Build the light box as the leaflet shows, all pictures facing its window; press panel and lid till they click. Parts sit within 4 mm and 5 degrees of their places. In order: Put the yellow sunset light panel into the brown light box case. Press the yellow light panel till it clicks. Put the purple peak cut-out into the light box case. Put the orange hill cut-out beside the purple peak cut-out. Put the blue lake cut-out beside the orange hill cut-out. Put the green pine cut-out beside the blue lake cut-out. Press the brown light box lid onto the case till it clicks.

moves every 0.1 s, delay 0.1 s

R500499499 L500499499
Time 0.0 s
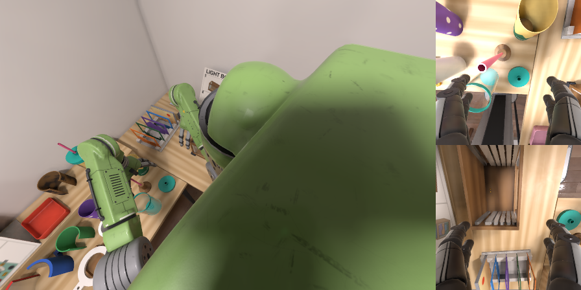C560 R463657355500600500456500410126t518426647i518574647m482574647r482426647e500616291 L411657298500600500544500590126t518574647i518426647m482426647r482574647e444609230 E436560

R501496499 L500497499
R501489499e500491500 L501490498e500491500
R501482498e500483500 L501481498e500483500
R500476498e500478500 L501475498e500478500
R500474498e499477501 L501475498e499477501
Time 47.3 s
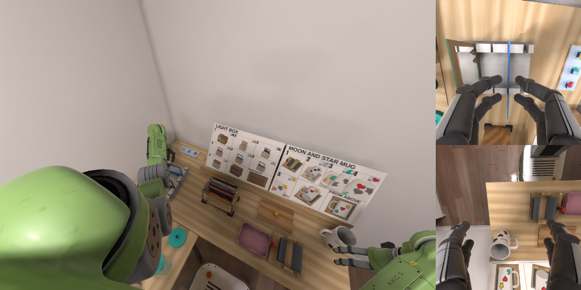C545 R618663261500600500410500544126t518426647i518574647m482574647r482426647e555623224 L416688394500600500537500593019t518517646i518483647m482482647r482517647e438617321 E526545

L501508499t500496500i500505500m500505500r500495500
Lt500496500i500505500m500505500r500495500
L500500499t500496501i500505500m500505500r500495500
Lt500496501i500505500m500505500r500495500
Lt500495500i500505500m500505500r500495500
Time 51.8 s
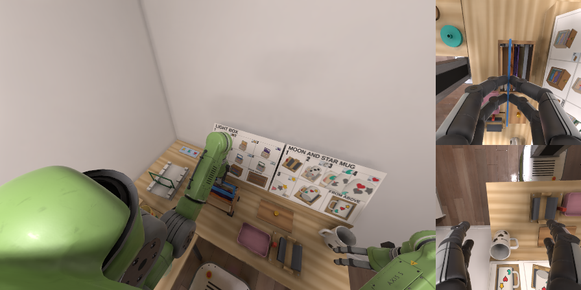C545 R618663262500600500410500544126t518426647i518574647m482574647r482426647e554623224 L497657343500600501544499590000t518507646i518493646m482493646r482507646e464621278 E526545

hold
hold
L499500499
L500502500499499501500
L500504500
L499505499500500500500
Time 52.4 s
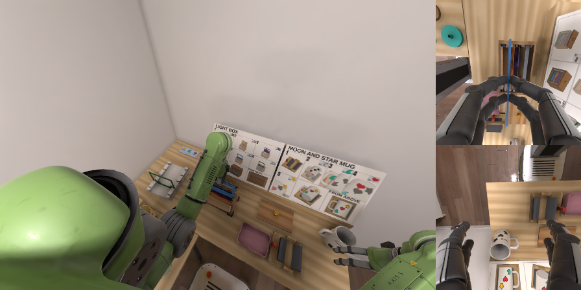C545 R618663262500600500410500544126t518426647i518574647m482574647r482426647e554623224 L496657343500600500543500590000t518507646i518493646m482493646r482507646e464621278 E526545

L499504499
L499504499
L499504499
L499504499
L499505499
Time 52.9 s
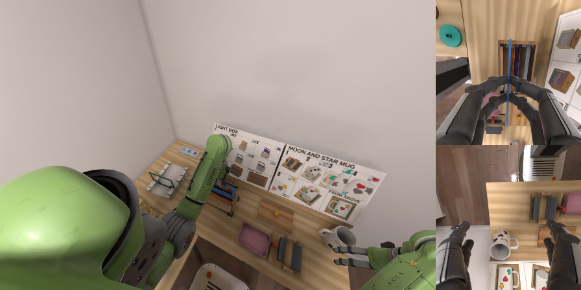C545 R618663262500600500410500544126t518426647i518574647m482574647r482426647e554623224 L496660343500600500543500590000t518507646i518493646m482493646r482507646e464623278 E526545

L500505499
L500503500
hold
hold
hold
Re500501500 L499511499e498500497
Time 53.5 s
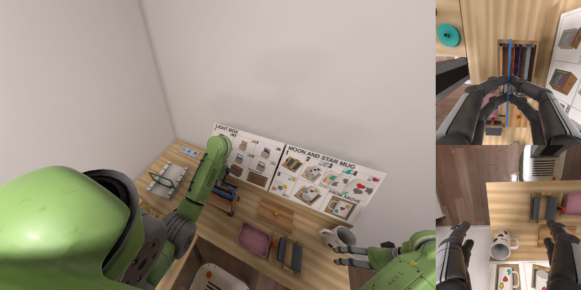C545 R618663262500600500410500544126t518426647i518574647m482574647r482426647e554623224 L496662343500600500543500590000t518507646i518493646m482493646r482507646e464624278 E526545

L499523499e498506495
L499530499e498512495
L499533499
L499535499
L499533499
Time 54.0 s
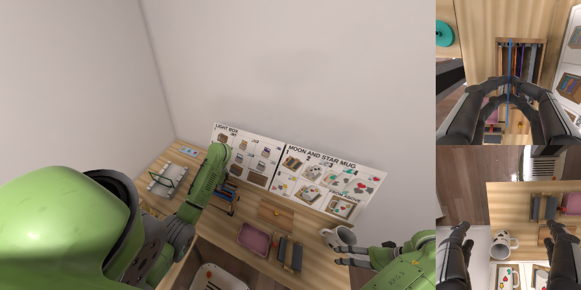C545 R618662262500600500410500544126t518426647i518574647m482574647r482426647e554622224 L496673343500600500543501590000t518507646i518493646m482493646r482507646e463627276 E526545

L499528499
L499522499
L499512499
hold
hold
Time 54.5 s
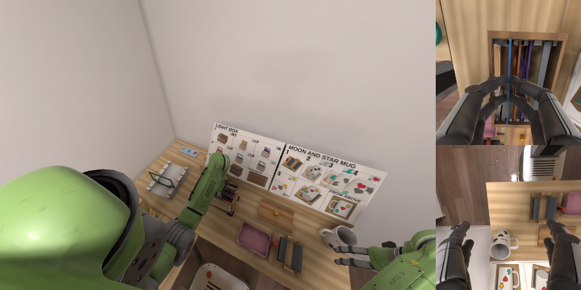C545 R618662262500600500410500544126t518426647i518574647m482574647r482426647e554623224 L496687343500600500543500590000t518507646i518493646m482493646r482507646e462633275 E526545

Lt500491496i500514493m500515493r500486493
Lt500497499i500505498m500505498r500495498
L500498499t500501500i500499500m500499500r500501500
L499495499t500501500i500499500m500499500r500501500
L497486500t500502500i500498500m500498500r500501500
L492477501i500498500m500498500r500502500
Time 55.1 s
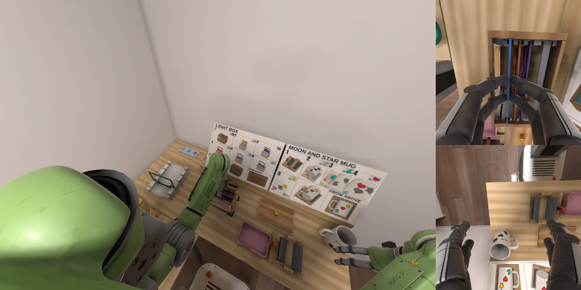C545 R618662262500600500410500544126t518426647i518574647m482574647r482426647e554623224 L496686343500600500543500590001t518509647i518492647m482491647r482508647e462633275 E526545

L477477506t500505500i500494500m500494500r500506500
L461484511500499500500t500509500i500490500m500491500r500510500
L450492515t500508500m500492500
L447497516499499501500
L446499516500499501500t500502500
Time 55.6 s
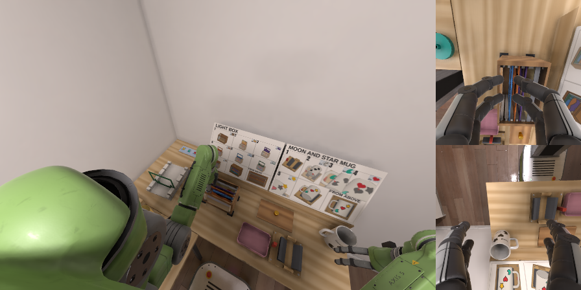C545 R618662262500600500410500544126t518426647i518574647m482574647r482426647e554623224 L482677348500600500542499591019t518517647i518483646m482483647r482517647e460629275 E526545

L446500516500499501500
L446500516500499501500
L447499516500499501500
L446499516501498501500
L446500516
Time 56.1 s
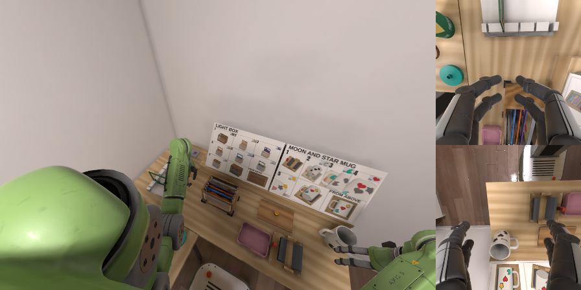C545 R618662262500600500410500544126t518426647i518574647m482574647r482426647e555623224 L453677357500600499540501591023t518519647i518481647m482481647r482519647e455627281 E526545

L446500516
L447499516500499500500
L446499516
L447500516501499501500
L451506514501499501500
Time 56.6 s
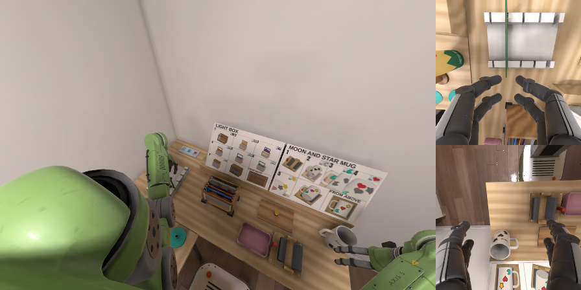C545 R618662262500600500410500544126t518426647i518574647m482574647r482426647e555623224 L425677366501600499538500592023t518519647i518481647m482481647r482519647e446624293 E526545

L457513512501499501500
L473518508501499501500
L489519503
L498513500
hold
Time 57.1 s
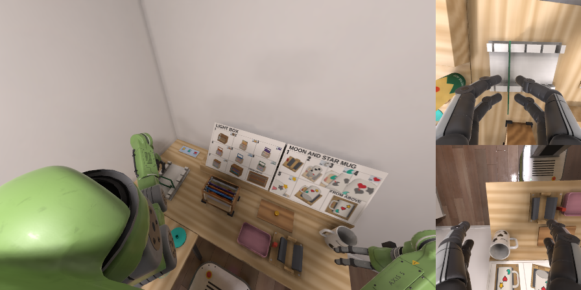C545 R618662261500600500410500544126t518426647i518574647m482574647r482426647e555623224 L407684371501600499537500593023t518519647i518481647m482481647r482519647e438623301 E526545

hold
hold
hold
hold
L500504499t500495500i500505500m500505500r500495500
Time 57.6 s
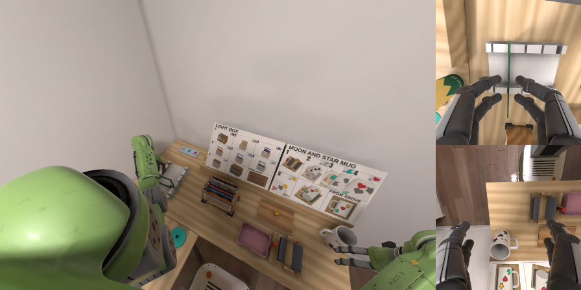C545 R618662261500600500410500544126t518426647i518574647m482574647r482426647e555623224 L407685371500600500537500593023t518519647i518481647m482481647r482519647e438624301 E526545

L500509499
L500510499t500495500i500505500m500505500r500495500
L500508499t500495500i500505500m500505500r500494500
L500504499t500495500i500505500m500505500r500495500
Lt500495500i500505500m500505500r500494500
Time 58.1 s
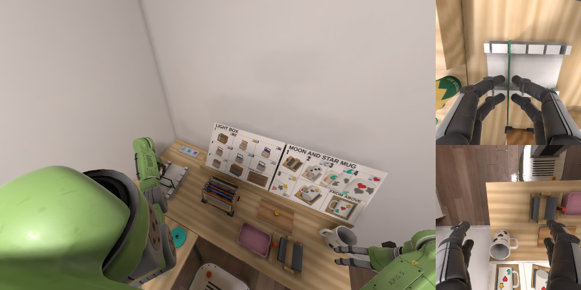C545 R618662261500600500410500544126t518426647i518574647m482574647r482426647e555623224 L407690371500600500537500593009t518512647i518487647m482487647r482512647e438626301 E526545

Lt500495500i500505500m500505500r500494500
Lt500495500i500505500m500505500r500494500
Lt500498500i500503500m500501500r500498500
Lt500495497i500508496m500508496r500492496
Lt500490495i500515492m500516492r500485492
Lt500487493i500520489m500521489r500480489
hold
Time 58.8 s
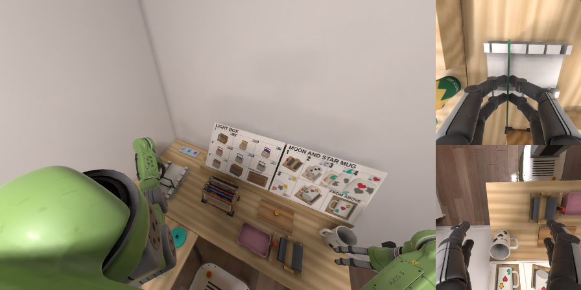C545 R618662261500600500410500544126t518426647i518574647m482574647r482426647e555623224 L407690371500600500537500593000t518506646i518493646m482493646r482506647e438626301 E526545

Lm500519490
L501498499
hold
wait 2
L500487499
L500473499
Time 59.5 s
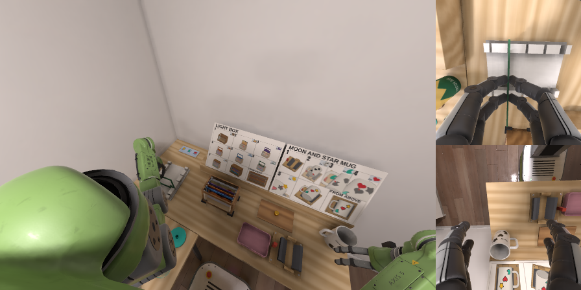C545 R618662261500600500410500544126t518426647i518574647m482574647r482426647e555623224 L407690371500600500537500593000t518506646i518493646m482493646r482506647e438626301 E526545

L500459499
L501452498
L502446498
L506447496
L518453492
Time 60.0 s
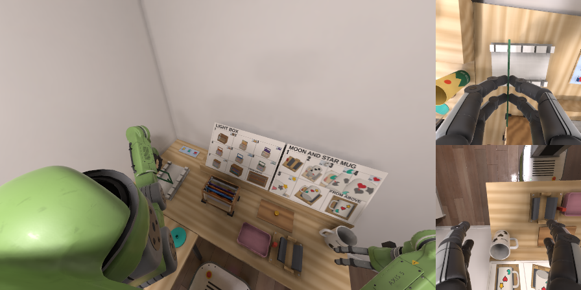C545 R618662261500600500410500544126t518426647i518574647m482574647r482426647e555623224 L407669371500600501537499593000t518506646i518493646m482493646r482506647e438618301 E526545

L531463488499501500500
L543478484
L550490482499502499500
L552497480
L552500480
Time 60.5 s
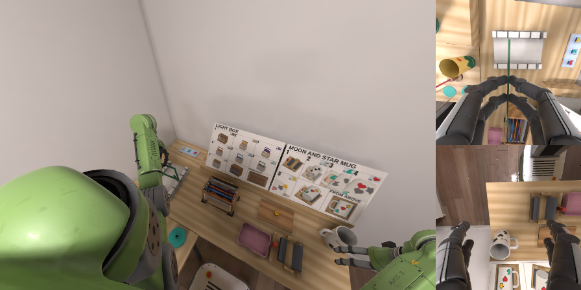C545 R618662261500600500410500544126t518426647i518574647m482574647r482426647e555623224 L424653365499600501538499592000t518506646i518493646m482493646r482506647e446612294 E526545

L552501480499501500500
L552501481499502500500
L552501481499502499500
L552502480
L552501480499501499500
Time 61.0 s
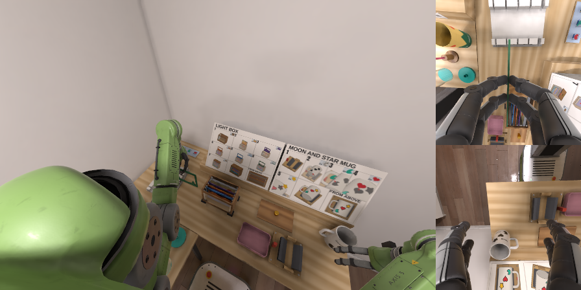C545 R618662262500600500410500544126t518426647i518574647m482574647r482426647e555623224 L452653355499600501541500591000t518506646i518493646m482493646r482506647e455615282 E526545

L552501480499502499500
L551501480
L551502480500501499500
L550501481500502499500
L546502482
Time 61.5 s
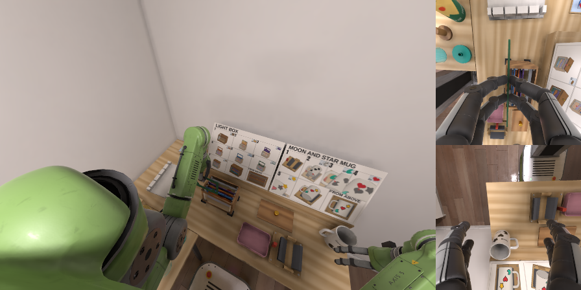C545 R618662262500600500410500544126t518426647i518574647m482574647r482426647e555623224 L479653345499600501543499590000t518506646i518493646m482493646r482506647e460617275 E526545

L534504487
L521507492
L510505496
hold
hold
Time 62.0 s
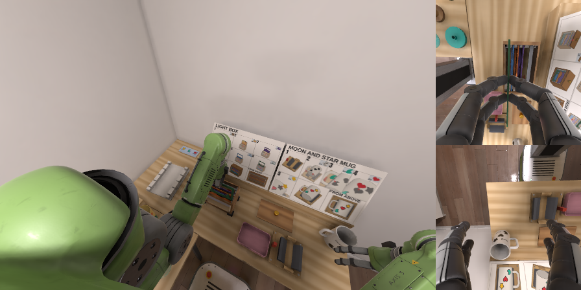C545 R618662262500600500410500544126t518426647i518574647m482574647r482426647e554623224 L495655340500600501544500590000t518506646i518493646m482493646r482506647e462619275 E526545

hold
hold
L499500499
hold
L498500499
hold
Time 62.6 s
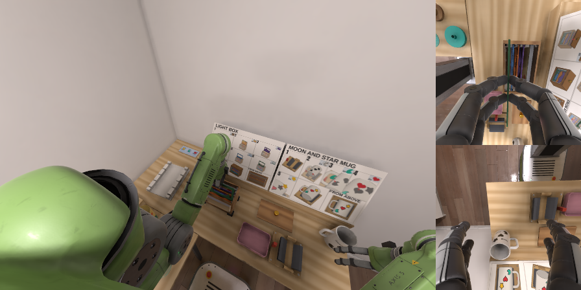C545 R618662262500600500410500544126t518426647i518574647m482574647r482426647e554623224 L495655340500600500544500590000t518506646i518493646m482493646r482506647e462620275 E526545

L499500499
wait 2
L499501500
L499504500500501500500
L499505500
L499504500
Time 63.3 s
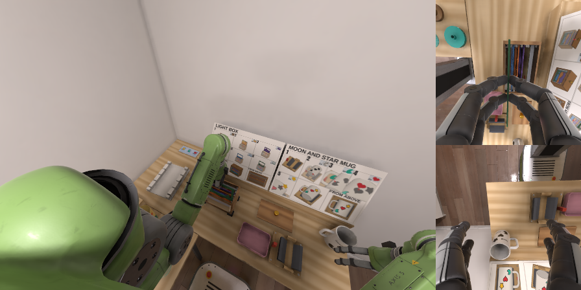C545 R618662262500600500410500544126t518426647i518574647m482574647r482426647e554623224 L495657340500600500544500590000t518506646i518493646m482493646r482506647e462620275 E526545

L499504499
L499504499
L499505499
L499505499
L499504499
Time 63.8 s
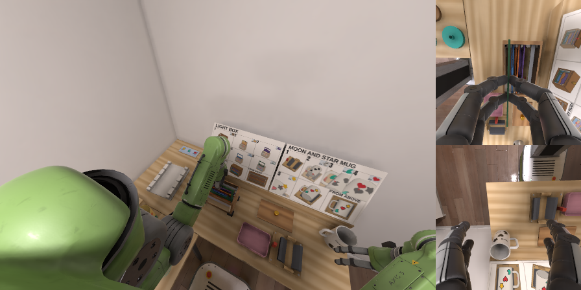C545 R618662262500600500410500544126t518426647i518574647m482574647r482426647e555623224 L495659340500600500545500590000t518506646i518493646m482493646r482506647e462622275 E526545

L499504499
hold
L500501499
hold
hold
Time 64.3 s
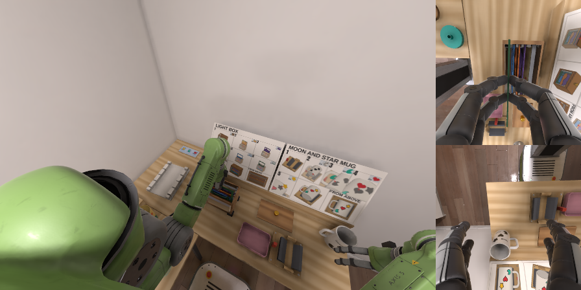C545 R618662262500600500410500544126t518426647i518574647m482574647r482426647e555623224 L495661340500600500545500590000t518506646i518493646m482493646r482506647e462624274 E526545

L499509499e499502498
Re500499500 L499520499e498507496
L499529499
L499531500
L499532500
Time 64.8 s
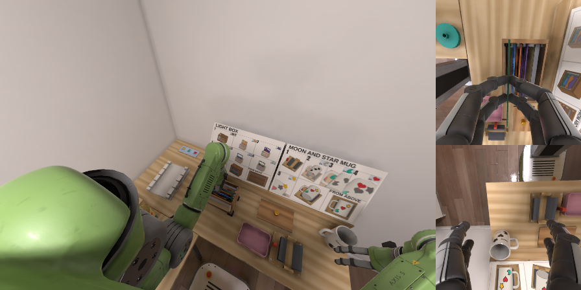C545 R618662262500600500410500544126t518426647i518574647m482574647r482426647e554622224 L495669340500600500545500590000t518506646i518493646m482493646r482506647e462627273 E526545

L499532499
L499527499
L499520499
L499511499
hold
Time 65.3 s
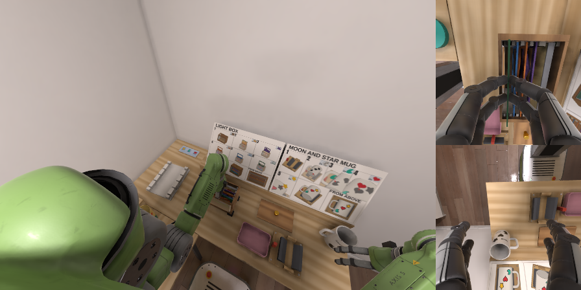C545 R618662262500600500410500544126t518426647i518574647m482574647r482426647e554622224 L495684340500600500545500590000t518506646i518493646m482493646r482506647e461634272 E526545

hold
R496500504500496500500t500503500i500498500m500498500r500502500 L499499499t500491495i500514493m500514493r500485492
R492501510500492500500t500508500i500492500m500492500r500508500 L499498499t500497499i500505498m500505498r500495498
R489502515500489500500t500512500i500488500m500488500r500512500 L499497499t500501500i500499500m500499500r500501500
R486503519500486500500t500510500i500489500m500489500r500511500 L499495499t500501500i500499500m500499500r500501500
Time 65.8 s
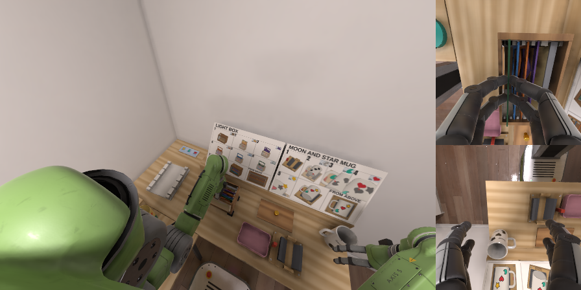C545 R616662264500600500408500538124t518430647i518570647m482570647r482430647e554622224 L494685340500600500545500590000t518507646i518492646m482492646r482507647e461635272 E526545

R483504524500482500500t500507500i500489500m500490500r500511500 L499487499t500502500i500498500m500498500r500501500
R482504527501480500500t500505500i500489500m500489500r500511500 L499475500t500502500i500498500m500498500r500502500
R481504527501480500500t500505500i500489500m500489500r500511500 L495463500t500505500i500495500m500495500r500507500
R481504526501480500500t500506500i500489500m500489500r500511500 L487457501t500511500i500490500m500490500r500512500
R481504526501480500500t500507500i500489500m500489500r500511500 L471465503
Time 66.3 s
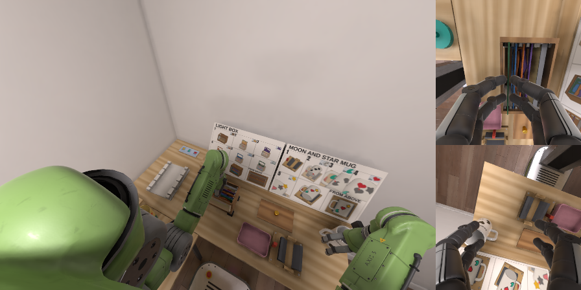C545 R608664277500600499400500507092t518443647i518552647m482552647r482448647e553623226 L494674340500600501545499590006t518511647i518489647m482489647r482511647e461630272 E526545

R481504527500480500500t500508500i500489500m500489500r500511500 L457478506
R481504528500480500500t500509500i500489500m500489500r500511500 L449488507m500497500
R481504528501480500500t500509500i500488500m500488500r500512500 L446493508
R481504527501480500500t500509500i500488500m500488500r500512500 L445495508
R482504527501480500500t500509500i500487500m500487500r500513500e501498512 L445495507
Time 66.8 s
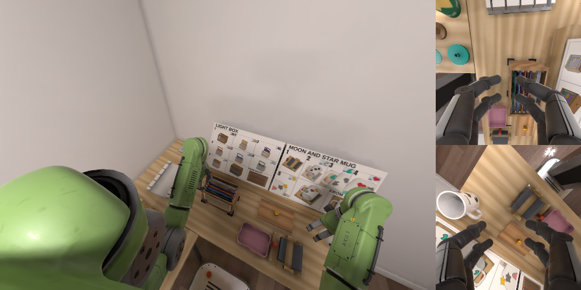C545 R598667292500600499405500470063t518456647i518535647m482535647r482465647e554623232 L472663343501600501544499590024t518520647i518480647m482480647r482521647e458623271 E526545

R482505526501480501500t500512499i500494499m500493499r500506499e501496513 L448495507e494496507
R482504526501480500500t500512499i500494499m500494499r500506499 L452496506
R482505526501480500500t500512500i500496500m500496500r500504500 L462497505
R482505526501479500500t500503500i500493499m500494499r500507499 L473497503
R484506523501479500500t500513496i500476492m500476492r500524492 L486498501
